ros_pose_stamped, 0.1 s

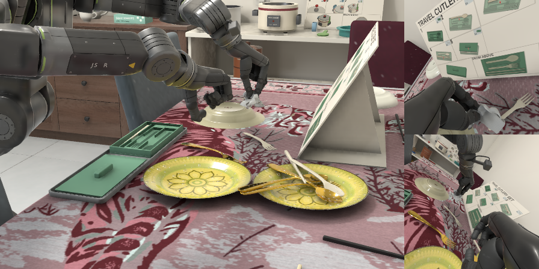R 461 -254 887, 21 27 -94, 58 74 34, 9, tips 18 30 106, 18 64 108, 7 44 74, -10 41 66, -22 39 60. L 566 21 859, 0 -8 -100, -94 -33 3, 0, tips 16 -39 126, 24 -50 126, 6 -48 126, -10 -43 56, -22 -42 51. Base. Camera 479 -1302 1197, -3 95 -32, 100 3 -1
right_pose: {position: {x: 0.4606, y: -0.2545, z: 0.8874}, orientation: {x: 0.319, y: 0.931, z: 0.165, w: 0.056}}
right_gripper: {position: 0.0085}
right_thumb: {thumb_x: 0.0178, thumb_y: 0.0302, thumb_z: 0.1063}
right_index: {index_x: 0.0179, index_y: 0.0638, index_z: 0.1082}
right_middle: {middle_x: 0.0067, middle_y: 0.0437, middle_z: 0.0739}
right_ring: {ring_x: -0.0102, ring_y: 0.0405, ring_z: 0.0663}
right_little: {little_x: -0.0216, little_y: 0.0391, little_z: 0.0596}
left_pose: {position: {x: 0.5658, y: 0.0211, z: 0.8593}, orientation: {x: 0.816, y: -0.577, z: 0.023, w: 0.031}}
left_gripper: {position: 0.0000}
left_thumb: {thumb_x: 0.0160, thumb_y: -0.0386, thumb_z: 0.1255}
left_index: {index_x: 0.0244, index_y: -0.0501, index_z: 0.1257}
left_middle: {middle_x: 0.0063, middle_y: -0.0479, middle_z: 0.1259}
left_ring: {ring_x: -0.0104, ring_y: -0.0429, ring_z: 0.0563}
left_little: {little_x: -0.0219, little_y: -0.0417, little_z: 0.0511}
base: {forward: 0.0000, left: 0.0000, turn_left: 0.000}

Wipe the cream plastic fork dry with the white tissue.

right_pose: {position: {x: 0.4606, y: -0.2545, z: 0.8873}, orientation: {x: 0.319, y: 0.932, z: 0.165, w: 0.056}}
right_gripper: {position: 0.0082}
right_thumb: {thumb_x: 0.0181, thumb_y: 0.0301, thumb_z: 0.1055}
right_index: {index_x: 0.0179, index_y: 0.0638, index_z: 0.1081}
right_middle: {middle_x: 0.0067, middle_y: 0.0437, middle_z: 0.0734}
right_ring: {ring_x: -0.0103, ring_y: 0.0405, ring_z: 0.0665}
right_little: {little_x: -0.0214, little_y: 0.0392, little_z: 0.0596}
left_pose: {position: {x: 0.5627, y: 0.0007, z: 0.8341}, orientation: {x: 0.843, y: -0.538, z: 0.004, w: 0.006}}
left_thumb: {thumb_x: 0.0160, thumb_y: -0.0556, thumb_z: 0.1195}
left_index: {index_x: 0.0214, index_y: -0.0411, index_z: 0.1227}
left_middle: {middle_x: 0.0053, middle_y: -0.0409, middle_z: 0.1219}
left_ring: {ring_x: -0.0105, ring_y: -0.0430, ring_z: 0.0558}
left_little: {little_x: -0.0213, little_y: -0.0410, little_z: 0.0512}
base: {forward: 0.0000, left: -0.0001, turn_left: 0.000}
